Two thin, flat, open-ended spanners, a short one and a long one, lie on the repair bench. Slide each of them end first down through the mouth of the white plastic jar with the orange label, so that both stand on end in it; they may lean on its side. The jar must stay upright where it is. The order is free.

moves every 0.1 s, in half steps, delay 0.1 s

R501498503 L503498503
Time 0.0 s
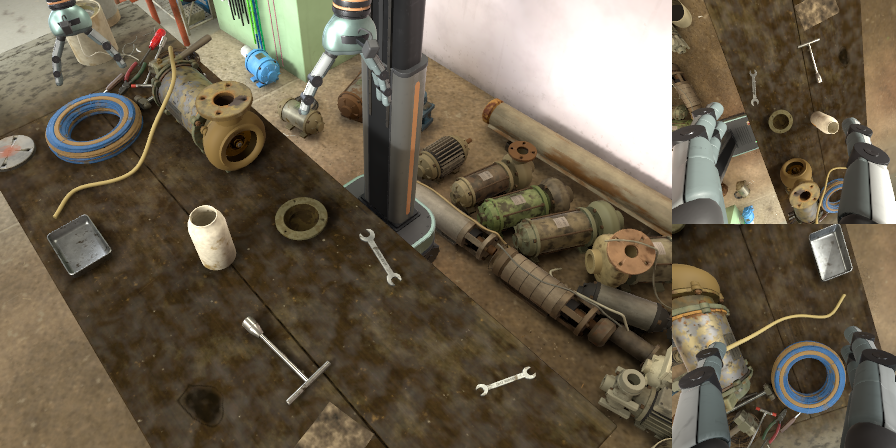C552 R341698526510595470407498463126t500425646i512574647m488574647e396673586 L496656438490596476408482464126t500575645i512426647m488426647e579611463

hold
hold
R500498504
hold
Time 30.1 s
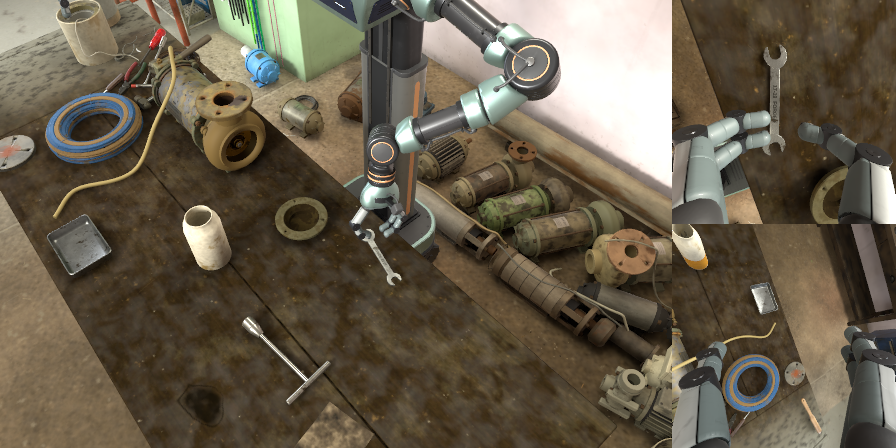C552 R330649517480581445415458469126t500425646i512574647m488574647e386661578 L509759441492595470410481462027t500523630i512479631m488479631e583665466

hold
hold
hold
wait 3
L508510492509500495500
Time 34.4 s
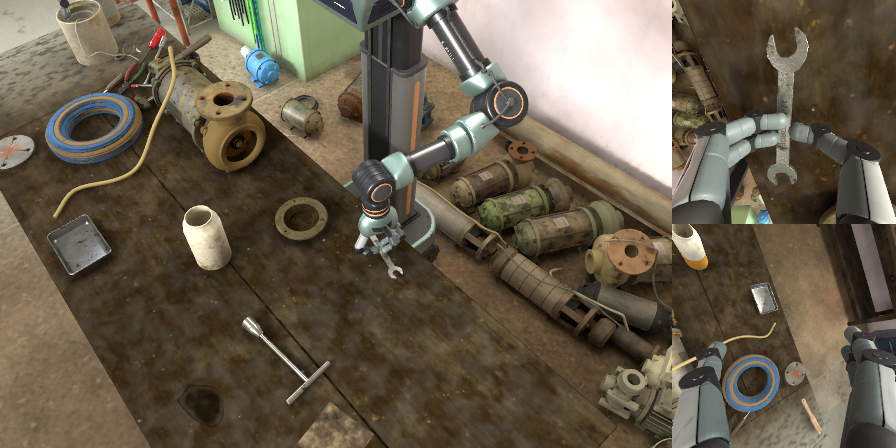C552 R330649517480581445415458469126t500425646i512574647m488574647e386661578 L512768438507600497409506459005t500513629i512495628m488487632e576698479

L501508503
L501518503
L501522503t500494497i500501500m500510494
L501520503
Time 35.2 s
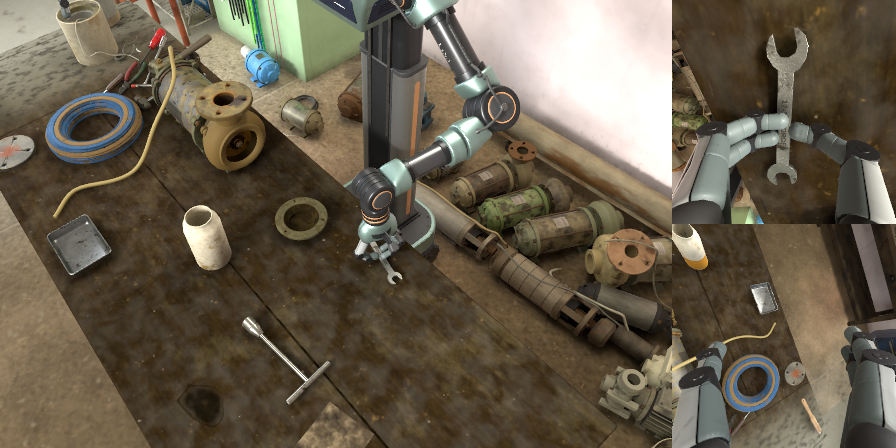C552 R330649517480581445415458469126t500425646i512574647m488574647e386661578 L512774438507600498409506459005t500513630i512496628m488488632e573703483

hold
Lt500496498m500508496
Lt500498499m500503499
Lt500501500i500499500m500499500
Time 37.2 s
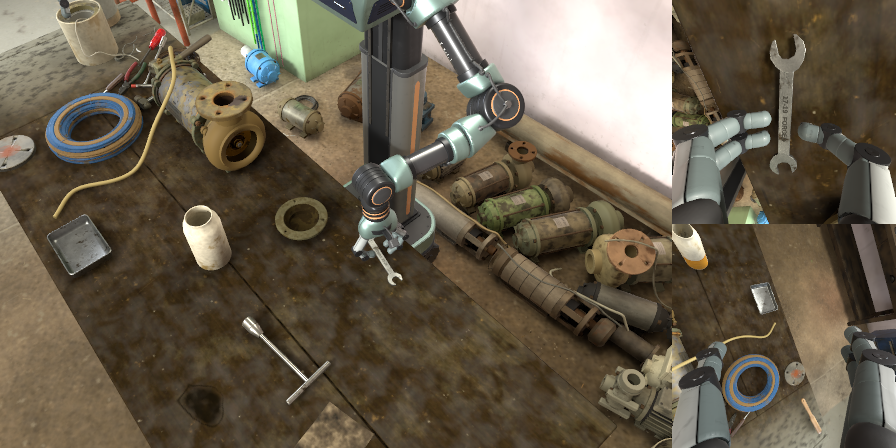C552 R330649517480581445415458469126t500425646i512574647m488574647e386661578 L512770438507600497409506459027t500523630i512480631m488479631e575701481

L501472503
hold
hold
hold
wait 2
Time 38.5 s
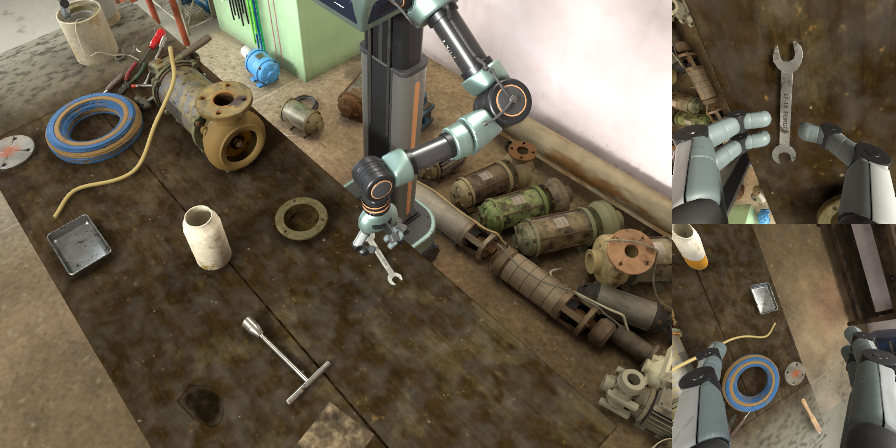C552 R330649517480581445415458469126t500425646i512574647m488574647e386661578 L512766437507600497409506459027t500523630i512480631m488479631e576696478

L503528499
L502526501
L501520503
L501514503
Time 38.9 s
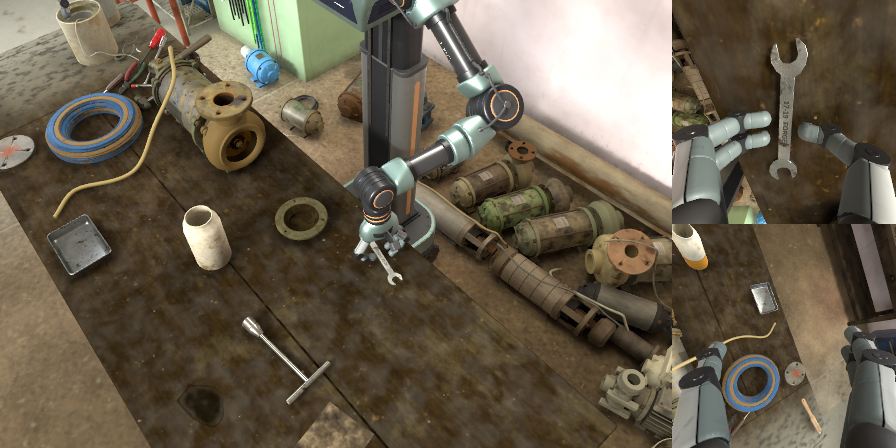C552 R330649517480581445415458469126t500425646i512574647m488574647e386661578 L513773437507600498409506459027t500523630i512480631m488479631e574702482

L501508503
L501504503
hold
hold
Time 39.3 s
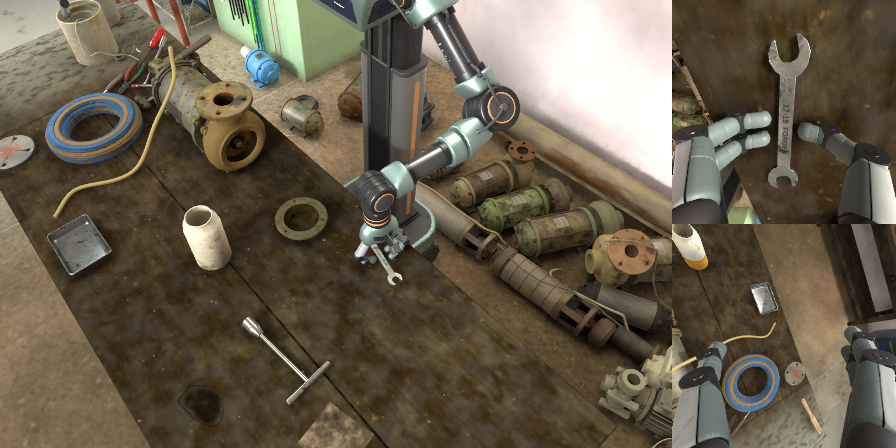C552 R330649517480581445415458469126t500425646i512574647m488574647e386661578 L513776437507600498409506459027t500523630i512480631m488479631e573704483

L502498501500498500500t500495500i500504500m500505500
Lt500494500i500505500
Li500505500m500505500
Lt500497500i500505500m500505500
Lt500498500i500505500m500505500
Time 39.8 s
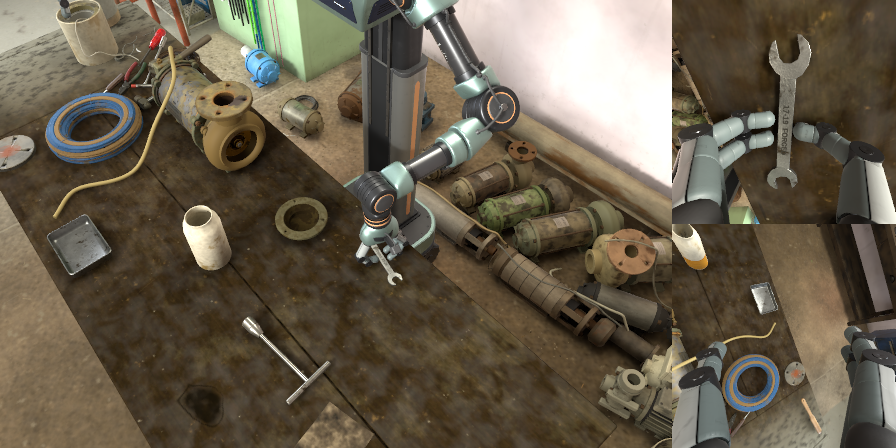C552 R330649517480581445415458469126t500425646i512574647m488574647e386661578 L513776437507600498409506458017t500517630i512484631m488483631e573704483

Lt500497500i500505500m500505500
Lt500497500i500505500m500505500
Lt500501500i500505500m500505500
Lt500499499i500501499m500502499
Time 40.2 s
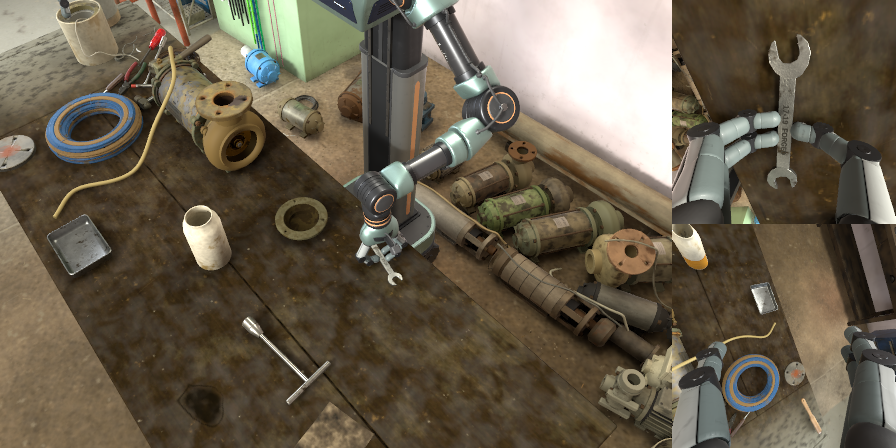C552 R330649517480581445415458469126t500425646i512574647m488574647e386661578 L513775437507600498409506458010t500515630i512489631m488488631e573704483

Lt500497497i500502498m500502498
Lt500496497i500501498m500501498
Lt500495498i500503499m500503499
Li500504498m500503499
Lt500495498m500504499
Lt500494497i500505497m500504498
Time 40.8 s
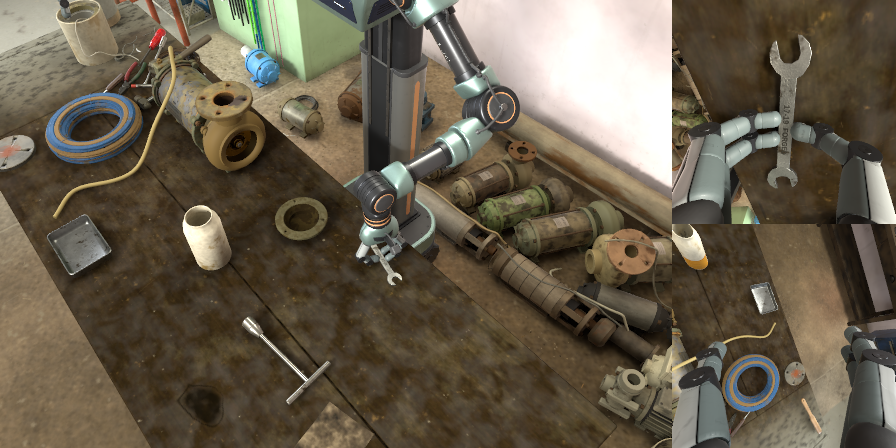C552 R330649518480581445415458469126t500425646i512574647m488574647e386661578 L513775437507600498409506458009t500515630i512489631m488489631e573704483

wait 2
Lt500493497i500506497m500506498
L501498503
L501496503
L501492503
L501488503
L499484502
L499480502
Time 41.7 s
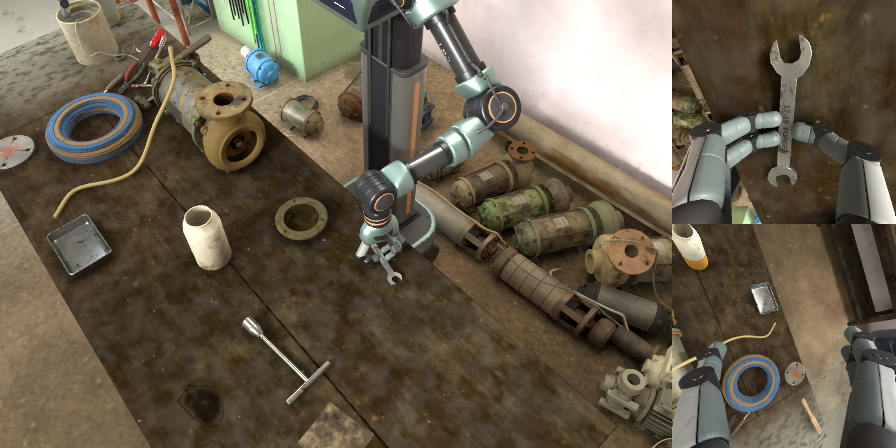C552 R330649517480581445415458469126t500425646i512574647m488574647e386661578 L513774437507600498410506458009t500515630i512489631m488489631e574703482

L501476503
L501474503
L501476503
L501482503
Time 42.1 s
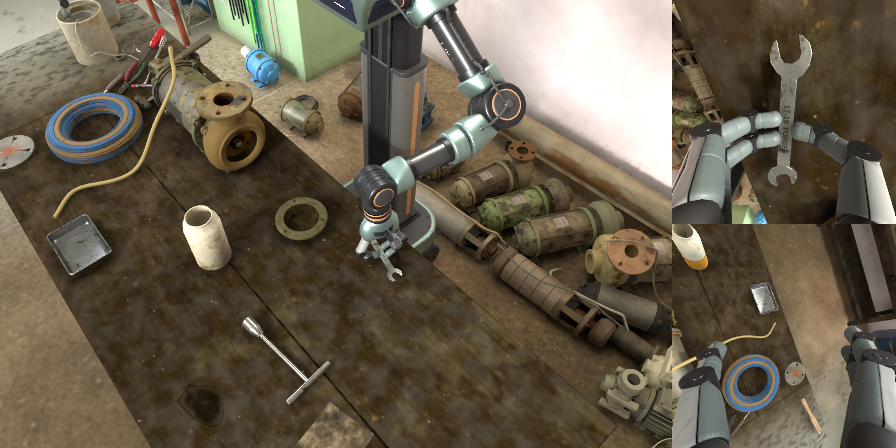C552 R330649517480581445415458469126t500425646i512574647m488574647e386661578 L513770437507600498409506458009t500515630i512489631m488489631e575699480

hold
hold
hold
L493480497499502502500
L483462493498504504500
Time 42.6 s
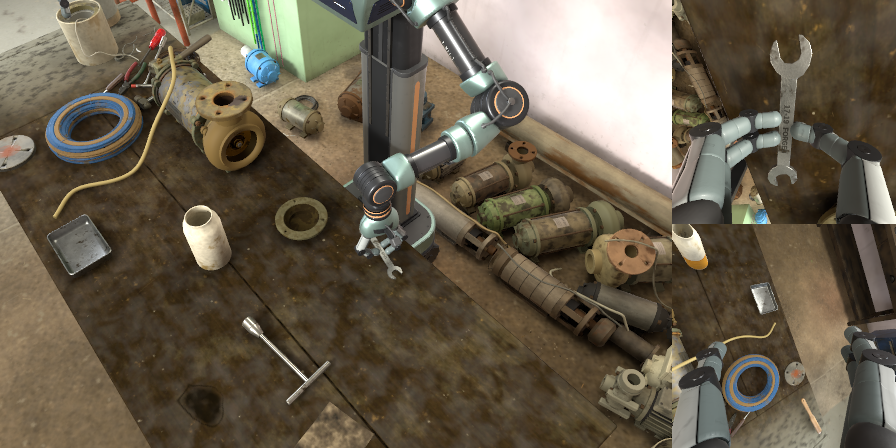C552 R330649517480581445415458469126t500425646i512574647m488574647e386661578 L513769437507600498409506458009t500515630i512489631m488489631e576698479

L474444489498508506500
L464432487499512508500
L455418483496516514500
L446410484494522519500
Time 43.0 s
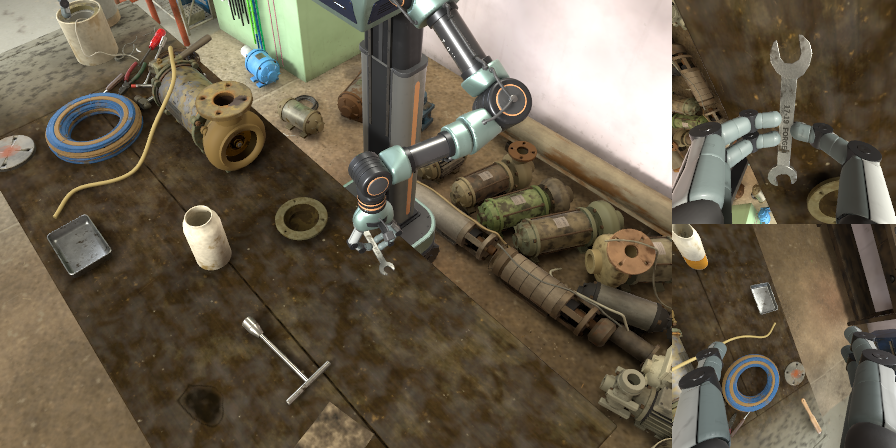C552 R330649517480581445415458469126t500425646i512574647m488574647e386661578 L507758434503600496407502463009t500515630i512489631m488489631e575693474

L441408486493526523500
L436410488490528524500
L432416491487530525500
L427418493486534529500
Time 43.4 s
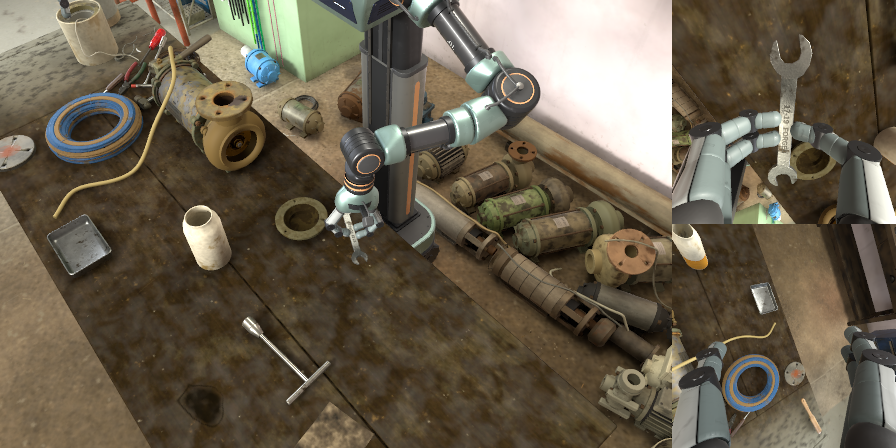C552 R330649517480581445415458469126t500425646i512574647m488574647e386661578 L494740430488599492403486480009t500515630i512489631m488489631e575681466

L424422494481536529500
L423426498479536530500
L419430501474534530500
L420436504472534530500
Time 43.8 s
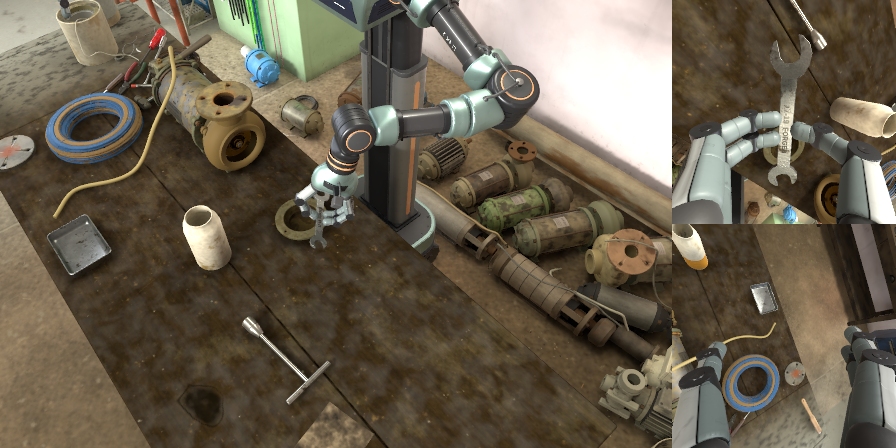C552 R330649517480581445415458469126t500425646i512574647m488574647e386661578 L477724428465592485406466509009t500515630i512489631m488489631e573678463

L418442505468534530500
L420448505466530529500
L420454510462528528500
L418458514461526527500
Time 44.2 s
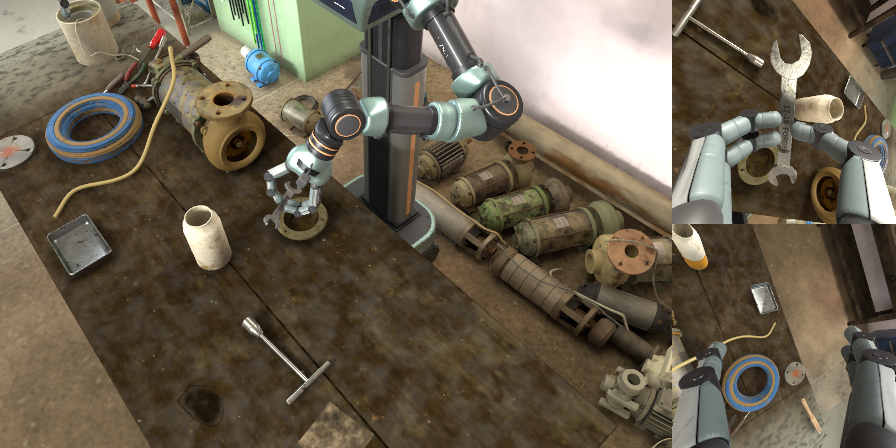C552 R330649517480581445415458469126t500425646i512574647m488574647e386661578 L460712428442578477421453539009t500515630i512489631m488489631e566689464

L418464515459524526500
L421470517458520524500
L421476519454518522500
L422484521454516522500
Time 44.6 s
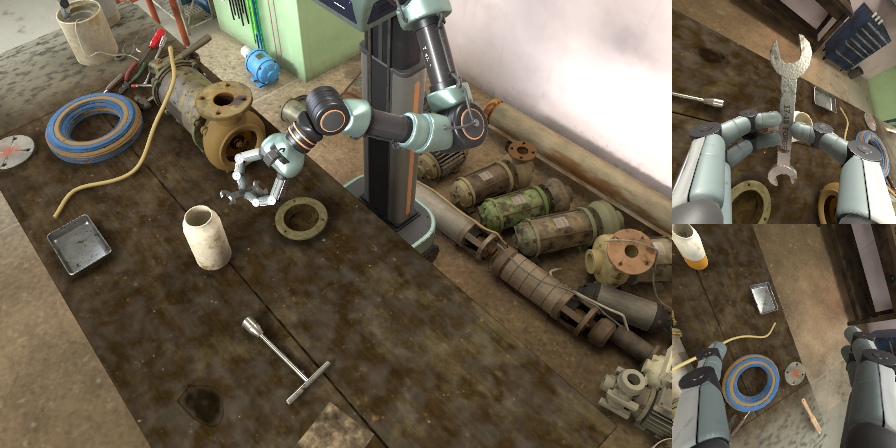C552 R330649517480581445415458469126t500425646i512574647m488574647e386661578 L441704430425558469439456566009t500515630i512489631m488489631e552707473

L420492525452512521500
L424498527452508521500
L427506530451506519500
L432512532452504517500
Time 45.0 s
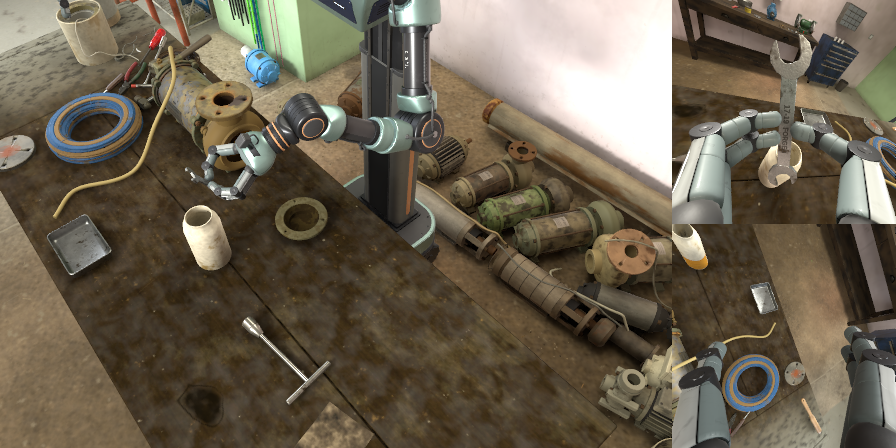C552 R330649517480581445415458469126t500425646i512574647m488574647e386661578 L424701434415533460451474583009t500515630i512489631m488489631e533723492

L445516529460500514500
L462516523469498511500
L476512516477498508500
L485508511485500505500
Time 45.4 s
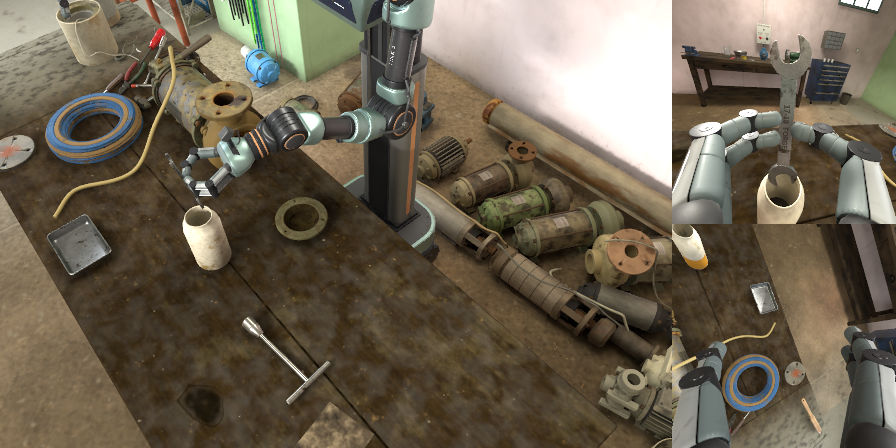C552 R329649518480581445415458469126t500425646i512574647m488574647e386661578 L411704439412512454453495588009t500515630i512489631m488489631e521728512

L493504506492500503500
hold
hold
hold
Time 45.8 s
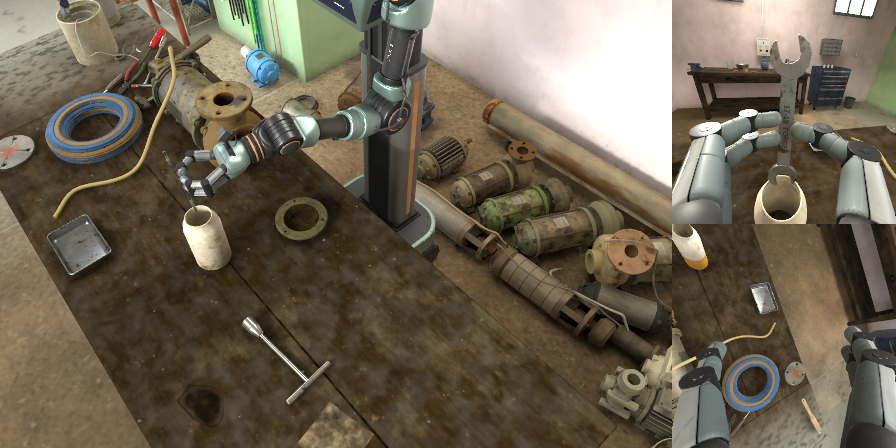C552 R330649518480581445415458469126t500425646i512574647m488574647e386661578 L409706440412507453453501588009t500515630i512489631m488489631e519728516

L502508501
L502520501
L502528501
L504526502
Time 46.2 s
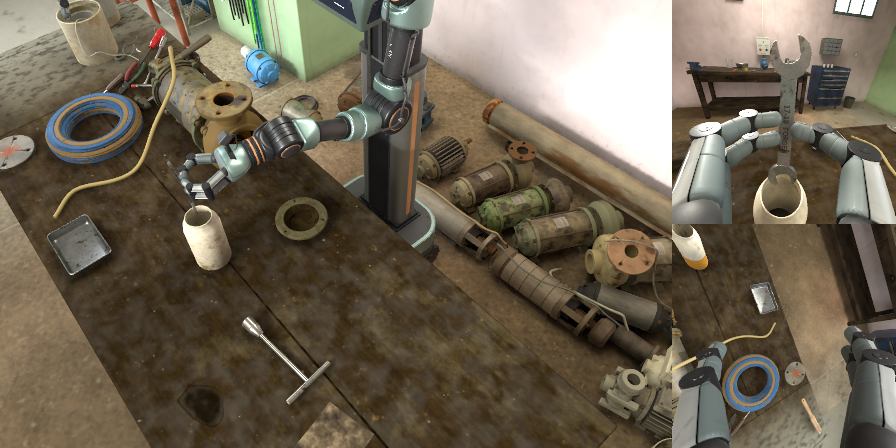C552 R330649518480581445415458469126t500425646i512574647m488574647e386661578 L409709440412507453453500588009t500515630i512489631m488489631e519728516

L503534503
L505540504
L505546504
L506544502
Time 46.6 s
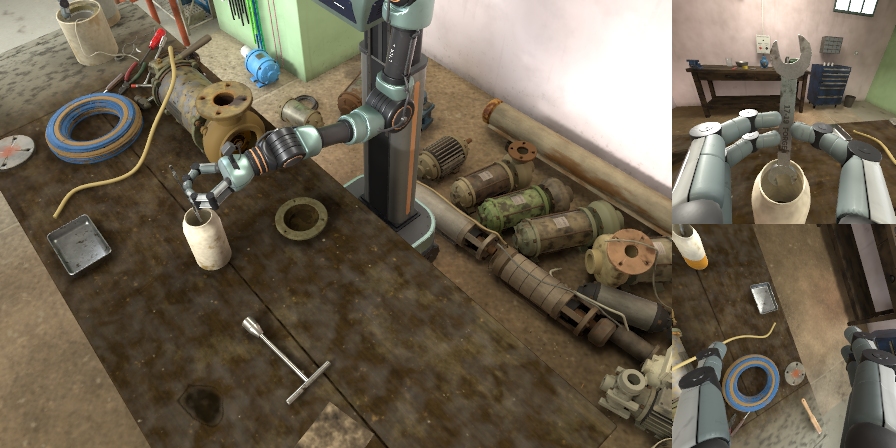C552 R330649518480581445415458469126t500425646i512574647m488574647e386661578 L409717441412507453453500588009t500515630i512489631m488489631e521729517

L506546502
L506542502
L503530503
L503516503
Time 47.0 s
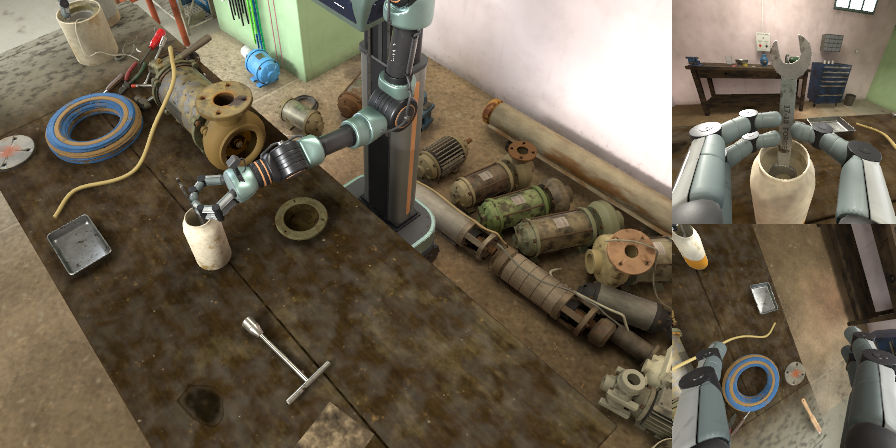C552 R330649518480581445415458469126t500425646i512574647m488574647e386661578 L410726441412507453453500588009t500515630i512489631m488489631e523729519

L501506503
L502500501
hold
hold
Lt500494496i500505497m500504497
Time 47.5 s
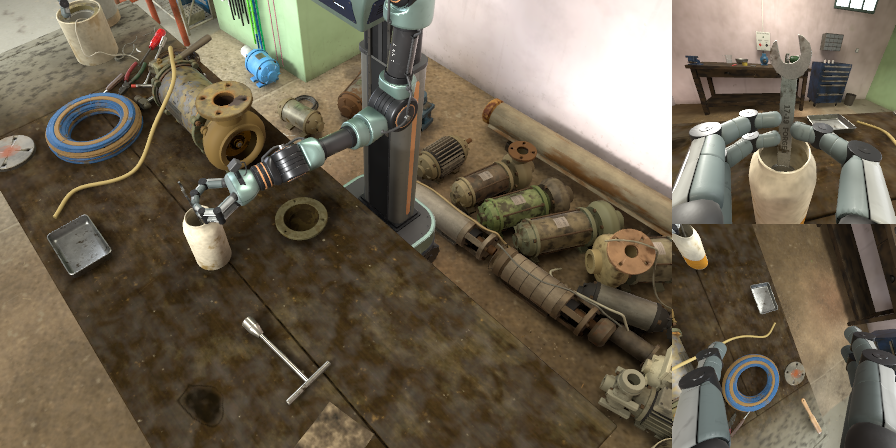C552 R330649518480581445415458469126t500425646i512574647m488574647e386661578 L410728441412507453453500588009t500515630i512489631m488489631e523729519

Lt500498499i500502499m500501499
Lt500501500i500499500m500499500
Lt500502500i500498500m500498500
Lt500504500i500496500m500496500
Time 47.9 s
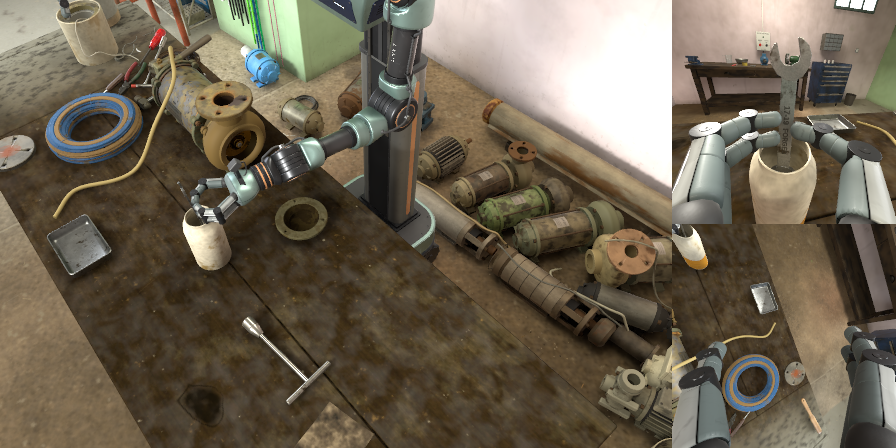C552 R330649518480581445415458469126t500425646i512574647m488574647e386661578 L410728441412507453453500588009t500515630i512489631m488489631e523729519

Lt500509500i500490500m500490500
Lt500512500i500486500m500486500
Lt500508500
hold
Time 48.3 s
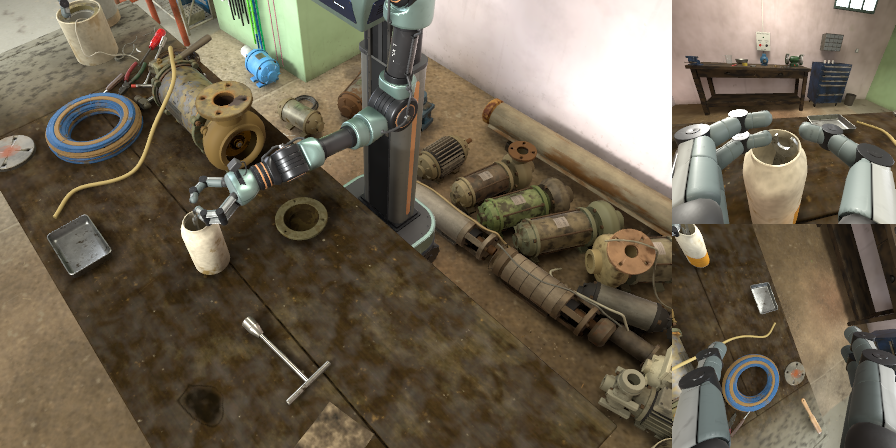C552 R330649518480581445415458469126t500425646i512574647m488574647e386661578 L410728441412507453453500588031t500526631i512478631m488478631e523729519

hold
Lt500500499
Lm500500499
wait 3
L506488502t500507502i500492503m500492504
L508478506t500511507i500490506m500488508
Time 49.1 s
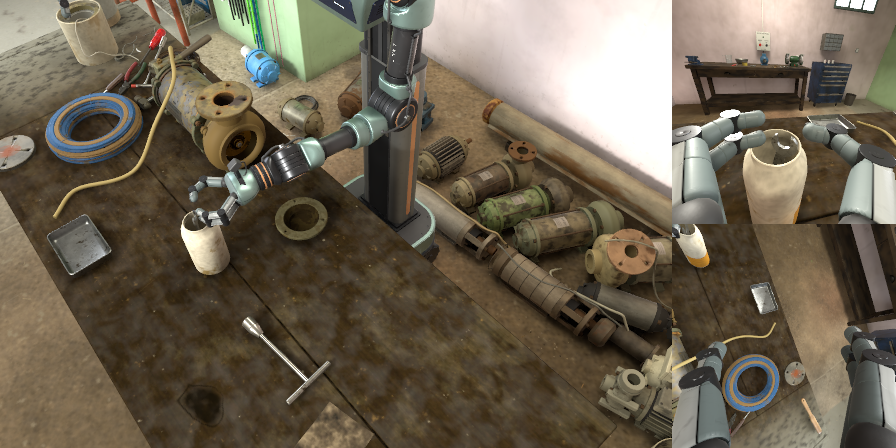C552 R330649518480581445415458469126t500425646i512574647m488574647e386661578 L410728441412507453453500588037t500528630i512473631m488474631e523729519

L518466510t500509506i500490506m500491506
L530458517m500495504
L545456523m500498501
L557458530
